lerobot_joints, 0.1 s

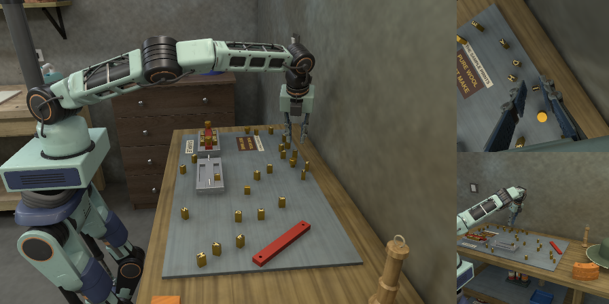R joints 24 68 57 48 -33 72 -61, 729 42 84, 11 34 -93, 95 -31 0, 28. Torso joints 415. Base. Camera 460 -929 517, 5 90 -44, 100 -7 -3
{"j1.pos": 24.4, "j2.pos": 67.8, "j3.pos": 57.0, "j4.pos": 48.1, "j5.pos": -33.2, "j6.pos": 72.1, "j7.pos": -61.4, "grip.pos": 20, "t1.pos": 415.1, "forward.pos": 0.0, "left.pos": 0.0, "turn_left.pos": 0.0}

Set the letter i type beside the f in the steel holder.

{"j1.pos": 24.8, "j2.pos": 68.6, "j3.pos": 56.5, "j4.pos": 48.8, "j5.pos": -33.2, "j6.pos": 70.7, "j7.pos": -61.2, "grip.pos": 20, "t1.pos": 415.1, "forward.pos": 0.0, "left.pos": -0.1, "turn_left.pos": 0.0}
